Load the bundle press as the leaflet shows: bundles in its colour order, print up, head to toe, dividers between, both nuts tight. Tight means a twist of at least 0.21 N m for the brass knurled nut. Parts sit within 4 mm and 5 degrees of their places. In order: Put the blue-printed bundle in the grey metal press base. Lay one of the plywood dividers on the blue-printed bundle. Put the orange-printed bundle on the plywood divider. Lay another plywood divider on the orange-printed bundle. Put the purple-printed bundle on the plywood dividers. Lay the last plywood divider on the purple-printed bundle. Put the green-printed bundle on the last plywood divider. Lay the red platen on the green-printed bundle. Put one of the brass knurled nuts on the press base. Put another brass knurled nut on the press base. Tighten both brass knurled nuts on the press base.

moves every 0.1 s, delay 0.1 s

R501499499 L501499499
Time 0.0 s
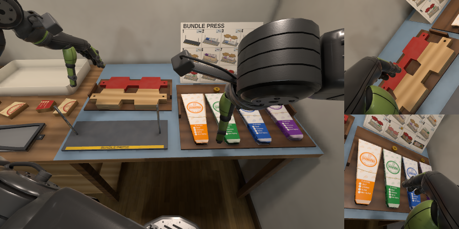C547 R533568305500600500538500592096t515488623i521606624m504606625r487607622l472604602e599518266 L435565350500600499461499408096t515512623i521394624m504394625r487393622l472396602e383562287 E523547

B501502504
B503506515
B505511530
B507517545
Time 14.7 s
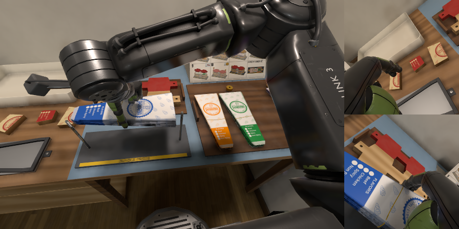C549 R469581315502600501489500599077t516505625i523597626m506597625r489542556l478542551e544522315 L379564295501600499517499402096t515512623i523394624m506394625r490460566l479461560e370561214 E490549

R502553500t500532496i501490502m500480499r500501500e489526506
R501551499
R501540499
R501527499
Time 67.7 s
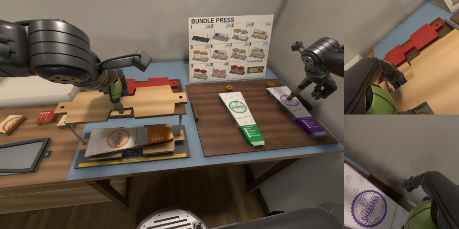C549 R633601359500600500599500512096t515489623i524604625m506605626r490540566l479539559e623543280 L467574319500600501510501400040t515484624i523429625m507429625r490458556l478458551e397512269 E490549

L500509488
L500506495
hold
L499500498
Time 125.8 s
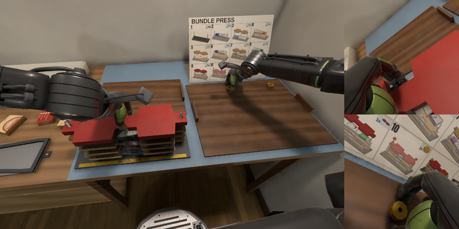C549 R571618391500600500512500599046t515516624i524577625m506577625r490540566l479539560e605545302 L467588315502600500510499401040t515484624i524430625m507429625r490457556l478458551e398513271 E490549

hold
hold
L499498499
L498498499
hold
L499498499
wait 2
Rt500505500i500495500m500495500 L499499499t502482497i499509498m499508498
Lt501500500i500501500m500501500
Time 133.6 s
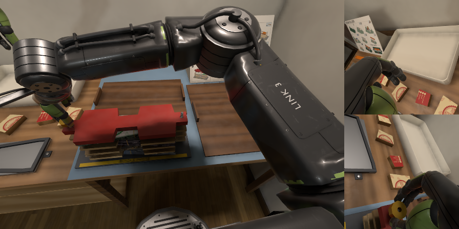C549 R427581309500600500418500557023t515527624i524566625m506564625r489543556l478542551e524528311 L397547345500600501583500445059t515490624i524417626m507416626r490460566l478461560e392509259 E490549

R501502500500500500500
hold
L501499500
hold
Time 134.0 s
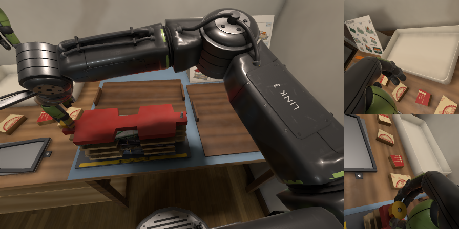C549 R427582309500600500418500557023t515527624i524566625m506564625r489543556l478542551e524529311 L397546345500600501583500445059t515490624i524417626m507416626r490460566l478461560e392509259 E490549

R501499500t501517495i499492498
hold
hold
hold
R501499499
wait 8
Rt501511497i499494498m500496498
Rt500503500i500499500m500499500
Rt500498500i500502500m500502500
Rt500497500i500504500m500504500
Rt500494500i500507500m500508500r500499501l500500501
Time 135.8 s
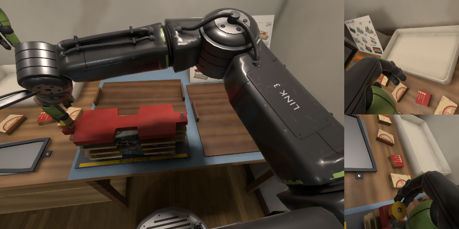C549 R427582309500600500418500557025t515526625i524567625m506565625r489543556l478542551e524529311 L397547345500600500583500445059t515490624i524417626m507416626r490460566l478461560e392509259 E490549

Rt500489499i500510500m500512500r500498504l500499504
Rt500492500m500509500r500499503l500499503
Rt500496500r500498506l501498505
Rr500499504l500500503
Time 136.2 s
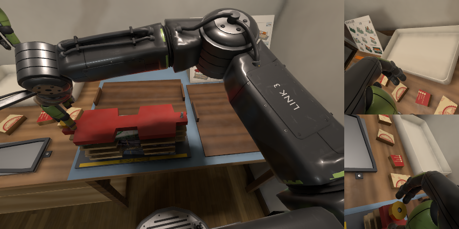C549 R427582309500600500418500557045t515516624i524576625m506576625r490542559l478541554e524529311 L397547345500600500583500445059t515490624i524417626m507416626r490460566l478461560e392509259 E490549

Rr500500504l500501503
Rr500501503l501500502
Rr500500502l501500501
Rr500500502
Rr500499501l500499501
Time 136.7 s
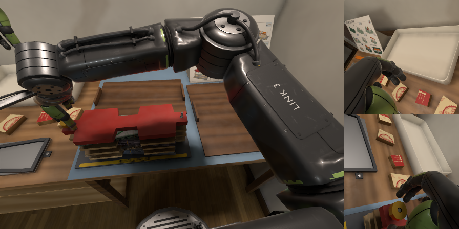C549 R427582309500600500418500557047t515516624i524578625m506577625r490541565l478540558e524529311 L397547345500600500583500445059t515490624i524417626m507416626r490460566l478461560e392509259 E490549

R501497499r500499501
R502493500
R503487500l501500501
R506477502500501500500l501500501
R515473505500503500500
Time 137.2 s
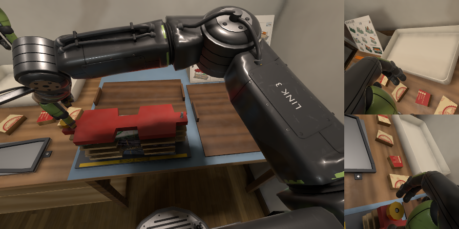C549 R428578309500600500418500557047t515516624i524578625m506577625r490540566l479539559e525526311 L397547345500600500583500445059t515490624i524417626m507416626r490460566l478461560e392509259 E490549

R532482512500506500500
R546494518500509500500e539492510
R552498521500510500500e544494509
R552499520500510500500e544497507
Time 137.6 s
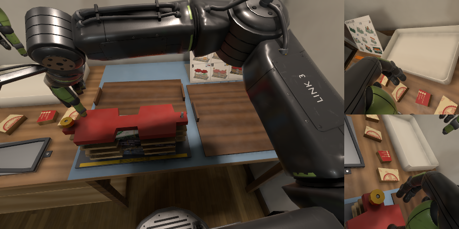C549 R442572316500600501424499565047t515516624i524578625m506577625r490540566l479539560e541523314 L397547345500600501583500445059t515490624i524417626m507416626r490460566l478461560e392509259 E490549

R551500520499510500500e543500505
R550501520499510499500e543500502
R551502520500510499500e543502500
R551504520500510499500e543504498
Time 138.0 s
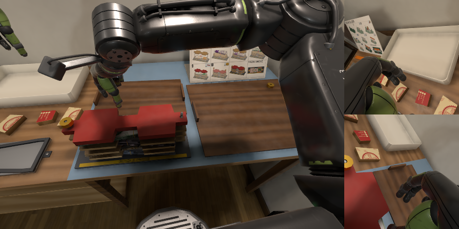C549 R461572324500600500434500575047t515516624i524578625m506577625r490540566l479539560e556522315 L397546345500600500583500445059t515490624i524417626m507416626r490460566l478461560e391509258 E490549

R551505521500510500500e543506496
R550507521500510500500e542508494
R550508520500510500500e540510492
R550508520500510499500e539511490
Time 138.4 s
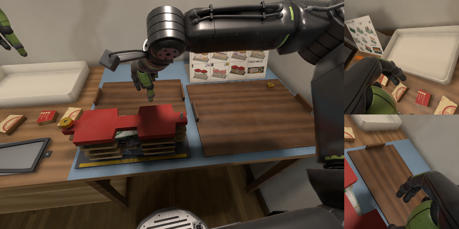C549 R483575334499600500446499584047t515516624i524578625m506577625r490540566l479539560e575525314 L397547345500600501583500445059t515490624i524417626m507416626r490460566l478461560e391509258 E490549

R551507520500510499500e538510487
R550507520500509500500e537510485
R550507520500509500500e535511484
R550508520500510500500e532511483
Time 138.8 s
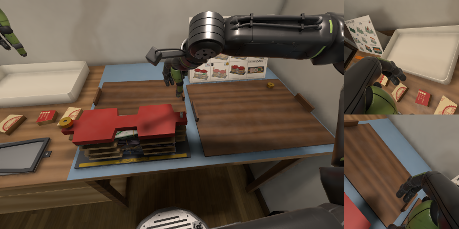C549 R507579345499600500461500592047t515516624i524578625m506577625r490540566l479539560e596531306 L397546345500600501583500445059t515490624i524417626m507416626r490460566l478461560e391509258 E490549

R550508521500510500500
R549508521500510499500
R549508520500510499500
R550508520500510500500
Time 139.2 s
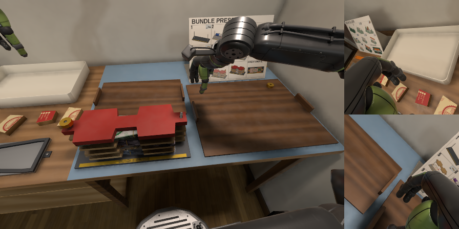C549 R529583354500600500475500597047t515516624i524578625m506577625r490540566l479539560e608537298 L397547345500600500583500445059t515490624i524417626m507416626r490460566l478461560e391509258 E490549

R550507520500510500500e519507482
R550507520500510500500
R549507520501510500500
R549508521501510499500
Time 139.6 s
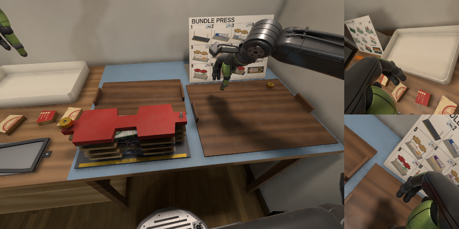C549 R548586363500600500488500599047t515516624i524578625m506577625r490540566l479539560e615539292 L397546345500600500583500445059t515490624i524417626m507416626r490460566l478461560e391509259 E490549

R549508521500510499500
R549507520500510500500
R549507520501510500500e505504494
R549507520501510500500e503501496
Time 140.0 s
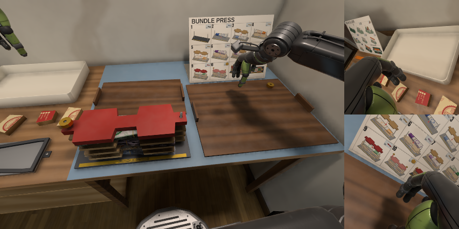C549 R570590372500600499503501600047t515516624i524578625m506577625r490540566l479539560e619543288 L397546345500600500583500445059t515490624i524417626m507416626r490460566l478461560e391509258 E490549

R549507520501510500500
R549507520500510499500
R549507520500510499500
R549507520501510500500
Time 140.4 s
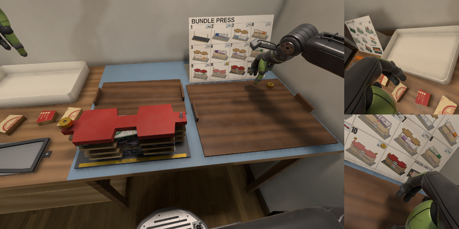C549 R591594382500600499518501598047t515516624i524578625m506577625r490540566l479539560e619544287 L397546345500600500583500445059t515490624i524417626m507416626r490460566l478461560e391509259 E490549

R549506520501510500500
R549507520501510499500e489502514
R547509520501510499500e485503518
R542511517501509499500e483506521
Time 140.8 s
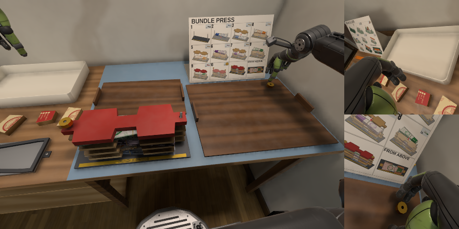C549 R616599392499600500535501594047t515516624i524578625m506577625r490540566l479539560e614546294 L397546345500600500583500445059t515490624i524417626m507416626r490460566l478461560e391509258 E490549

R528515512501506499500
R515514506501503499500
R505507502
hold
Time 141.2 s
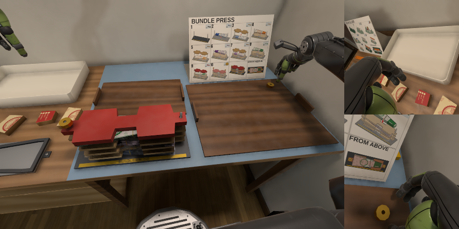C549 R627605397500600500542500591047t515516624i524578625m506577625r490540566l479539560e610550298 L397547345500600500583500445059t515490624i524417626m507416626r490460566l478461560e391509258 E490549

hold
hold
hold
hold
R498498499
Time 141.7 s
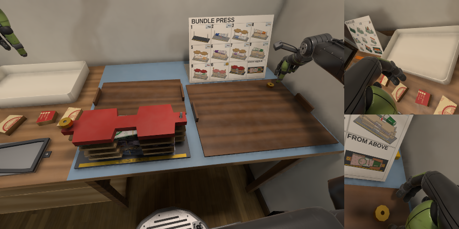C549 R627605397500600500542500591047t515516624i524578625m506577625r490540566l479539560e610550298 L397546345500600500583500445059t515490624i524417626m507416626r490460566l478461560e391509258 E490549

R497498498
R497498498
hold
hold
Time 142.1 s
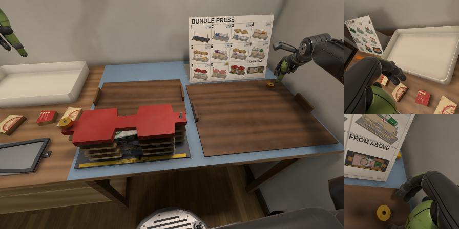C549 R626605397500600500542500591047t515516624i524578625m506577625r490540566l479539560e610550298 L397546345500600500583500445059t515490624i524417626m507416626r490460566l478461560e391509258 E490549

R497507501
R494517502
R495521502
R497519501
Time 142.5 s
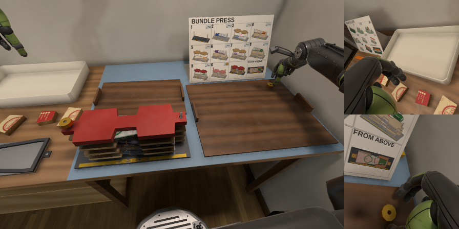C549 R625610398500600500541500591047t515516624i524578625m506577625r490540566l479539560e609551299 L397546345500600500583500445059t515490624i524417626m507416626r490460566l478461560e391509258 E490549

R498515500
R499511499500501500500
R499506499
hold
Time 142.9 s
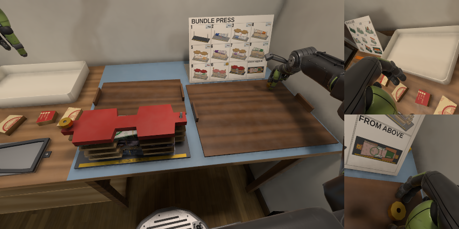C549 R625617398500600500542500591047t515516624i524578625m506577625r490540566l479539560e608555300 L397546345500600500583500445059t515490624i524417626m507416626r490460566l478461560e391509258 E490549

R499498499
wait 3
Rt500505500i500495500m500496500 Lt500495500i500505500m500505500
hold
Rt500505500i500495500m500496500 Lt500495500i500505500m500505500
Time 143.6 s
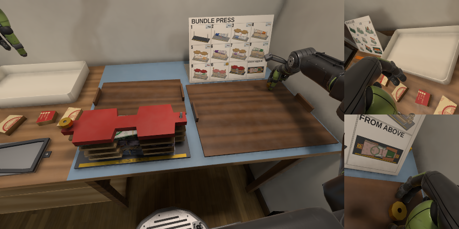C549 R624618398500600500542500591042t515518624i524575625m506575625r490540566l479539560e608555300 L397546345500600500583500445054t515488624i524419626m507418626r490460566l478461560e391509258 E490549

Rt500504500i500495500m500496500 Lt500499500i500501500m500501500
Rt500504500i500495500m500496500 Lt500493499i499504499m499504499r500499498l501500499
Rt500504500i500495500m500496500 Lt500498500i500502500m500502500r500500499l501500500
Rt500504500i500495500m500496500 Lt501493499i499504499m500505499r500499498l500500498
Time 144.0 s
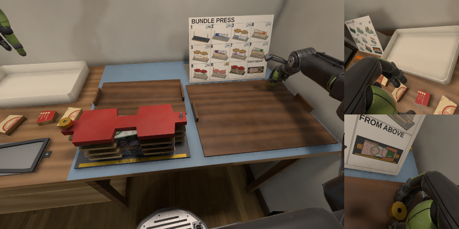C549 R624618398500600500542500591032t515523625i524569625m506570625r490540566l479539560e608555300 L397546345500600500583500445044t515483624i524424625m506423625r490460566l479461559e391509258 E490549

Rt500505500i500495500m500496500 Lt500502500i500498500m500499500r500500501l500500501
Rt500502500i499500500m500496501 Li500498500
Rt499500500m500496501 Ll500500501
Rt500503499i499497499m500500499
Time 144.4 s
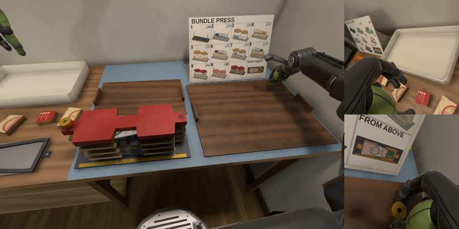C549 R624618398500600500542500591027t515525625i524568626m506566626r490540566l479539560e608555300 L397546345500600500583500445045t515483624i523423625m506423625r490460566l479461560e391509258 E490549

Rt500510498i500493499m500498498r500500499l500500499
Rt501515496i500491498m500496497r500500497l500500497
Rl501500497
R498494498t502513497m500495499r500500497 L501501496500499500500
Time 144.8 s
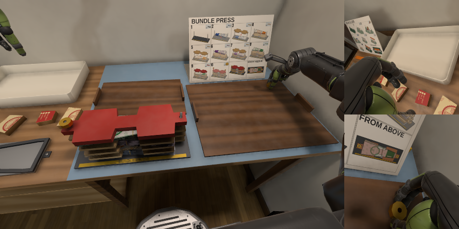C549 R624618398500600500542500591024t514527624i525566626m506566624r490540563l479539557e608555300 L397546345500600500583500445046t515484624i524423625m506423625r490460566l478461560e391509258 E490549

R497488497500499500500i498492498r500500497l501501498 L504504493500496500500
R490481493500497500500l501500498 L508508488500491500500
R480476485500494500500t503513497i498491498r500500497l500500498 L513512482500487500500
R470475478500490500500t503514496m500495498r500501497l500500498e521484477 L517515478500484500500
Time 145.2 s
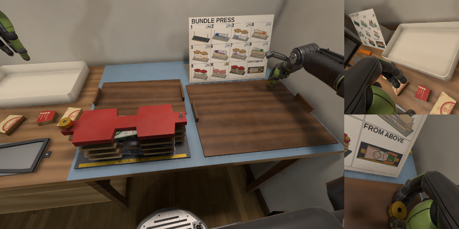C549 R621612396500600500539500592024t514527624i524566626m506565625r490540561l479540555e610553298 L400549342500600500588501453046t515484624i524423625m506423625r490460566l478461560e391509258 E490549

R462479473500488500500t503516496i498490497m500494498l500500498 L518517477500483499500
R456483470500486500500t502517495i498489497r500501497l500501498 L518518477500483499500
R455485470499486501500r500501498l500501498 L518518477499482499500e507495506
R455485470499486501500 L519517477499482500500
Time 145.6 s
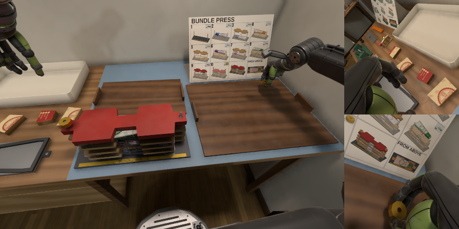C549 R603603383500600500519500598023t515527624i524566626m506565625r490541557l478541552e621547285 L409558331500600501598500480046t515484624i524423625m506423625r490460566l478461560e393508260 E490549

R455485470500486500500r500501499l500501499 L519517477499483500500
R455485469500486500500 L518518477499483499500
R455485469499485501500 L518517477500482499500
R455485470499485501500r499501499 L518517477500483500500e511495507
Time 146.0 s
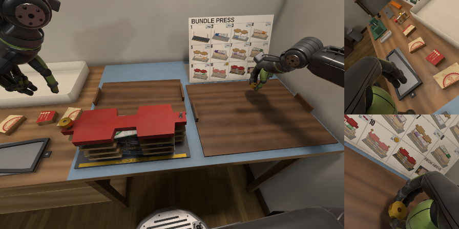C549 R586598372501600501501499600023t515527624i524566626m506565625r490542556l478541551e624547280 L416565322500600500600500503046t515484624i524423625m506423625r490460566l478461560e395507262 E490549

R455485470499486500500 L518517477500483500500e515489506
R455485469499486500500 L516516479500484499500e512492506
R455485470499486501500 L513514483500486499500
R455485470499486501500 L509512487499491499500
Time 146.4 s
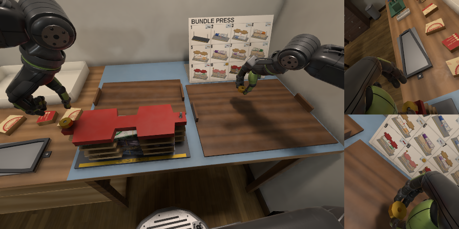C549 R565591357500600500477500597023t515527624i524566626m506565625r489542556l478542551e625546278 L425573312499600501595500530046t515484624i524423625m506423625r490460566l478461560e400505266 E490549

R455484470500485500500e496493506 L505508493499495499500
R455485469500485500500e494491509 L502505496
R455485469500486500500e492490512 L500502498500499500500
R456485470499486500500e491489514
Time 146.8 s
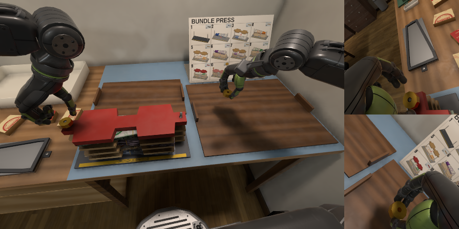C549 R546585344500600501457499590023t515527624i524566626m506565625r489542556l478542551e622543282 L426576310500600500594500535046t515484624i524423625m506423625r490460566l478461560e401505267 E490549

R456485470499486500500e487488517 L499499499
R456485470500486501500t504517496r500501500e485488518
R456485470500486501500e483486519
R456485470500486500500
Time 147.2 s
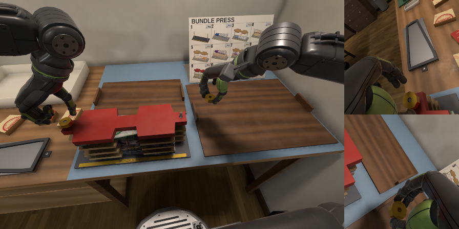C549 R529580333500600501441500580023t515527624i524566626m506565625r490543556l478542551e618539288 L426576310500600500594500535046t515484624i524423625m506423625r490460566l478461560e401505267 E490549

R456485470500487500500
R461487472500488500500
R469491478500490500500
R479496485499493501500
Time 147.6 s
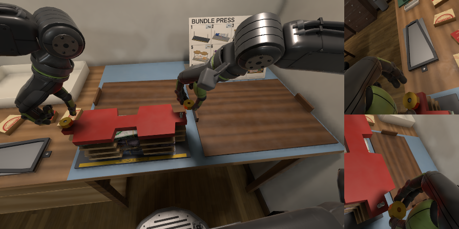C549 R511574320501600501425500566023t516527625i524566626m506565625r490543556l478542551e606531299 L426576310500600500594500535046t515484624i524423625m506423625r490460566l478461560e401505267 E490549

R490500492499496501500
R497502497
R499501498t501517495
hold
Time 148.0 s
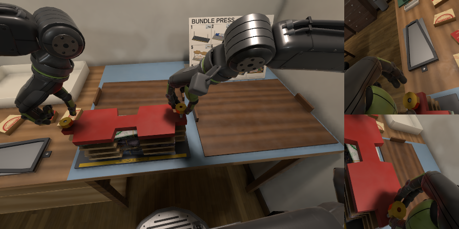C549 R507575318500600500423500564023t516527625i524566626m506565625r490543556l478542551e604530300 L426576310500600500594500535046t515484624i524423625m506423625r490460566l478461560e401505267 E490549

R500499499
hold
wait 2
R501499500 L499500499
hold
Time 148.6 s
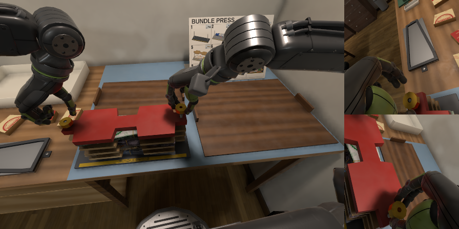C549 R508575318500600500423500564023t515528625i524566626m506565625r490543556l478542551e604531300 L426576310500600500594500535046t515484624i524423625m506423625r490460566l478461560e401505267 E490549

R501500499
hold
hold
hold
R500500500 L501501498
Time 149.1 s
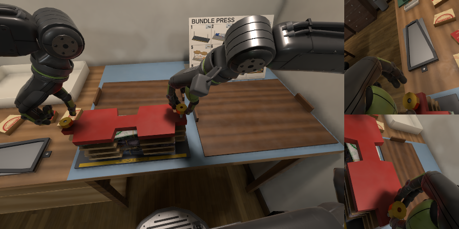C549 R508575318500600500423500564023t515528625i524566626m506565625r490543556l478542551e604531300 L426576310500600500594500535046t515484624i524423625m506423625r490460566l478461560e401505267 E490549

R501503501 L502503497
R501504501e501499499 L502504497
R501504501 L501504498
R500504500501500500500 L501504499
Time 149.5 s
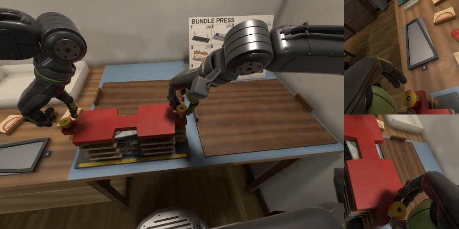C549 R508577319500600500423500564023t515528625i524566626m506565625r490543556l478542551e605531300 L427578310500600500594500535046t515484624i524423625m506423625r490460566l478461560e401506268 E490549

R500505499 L500505499
R500504499 L500505499
R500504499 L500505499
R500504499 L500504499
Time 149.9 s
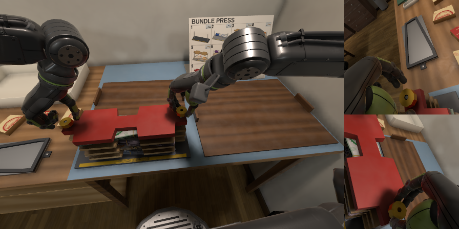C549 R508580319500600500423500564023t515528625i524566626m506565625r490543556l478542551e605532300 L427581310500600500594500535046t515484624i524423625m506423625r490460566l478461560e401507269 E490549

R500504499 L500504499
R500505499 L500505499
R500505499 L500505499
hold
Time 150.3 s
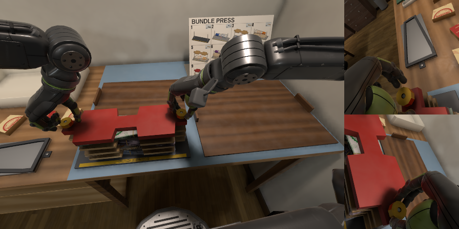C549 R508582319500600500423500564023t515528625i524566626m506565625r490543556l478542551e605533301 L427583310500600500594500535046t515484624i524423625m506423625r490460566l478461560e401508269 E490549

hold
hold
R500499499500500500500t503517495
hold
hold
hold
R500499499
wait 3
Rt502512497i499492498m499496498 Lt500499500
R500501499t501503499i500498499m500499499 Lt500494500i500503500m500502500r500500499l501500499
R500502499t500499500i500501500m500501500 L499499499t500499500i501500500m500500501r500500499l501500500
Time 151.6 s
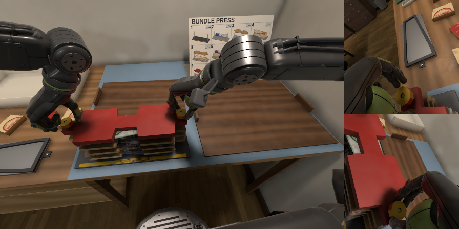C549 R508582319499600501423499564024t515527625i524566626m506565625r490543556l478542551e605533301 L427583310500600500594500535045t515483624i524423625m506423625r490460566l478461560e401508270 E490549

Rt500497500i500504500m501504500 Lt500493500i500503500m500503500l500500499
R500501499t500495500i499506500m500506501 Lt500500501i500501500m500501500r500500501l500500501
Rt500492500i499508500m500510501r500500503l501499504 Lt501494500i499504500m500504499r500500499l500500499
Rt500494500i500505500m500506501r500500504l500499503 Lt500502500i500501500m500501500r500500501l500500501
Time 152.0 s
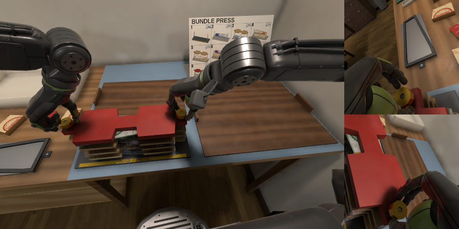C549 R508583319500600500423499564033t515523625i524571626m506570625r490543556l478542551e605534301 L427583310500600500594500535039t515479625i524425625m506425625r490460566l479461559e401508269 E490549

Rt500497500m500503500r501496505l501498506
Rr500498505 Li500499500
Ri500499500r500500504l500500503 Lt500502500
Rt500501500r500501503l500500502
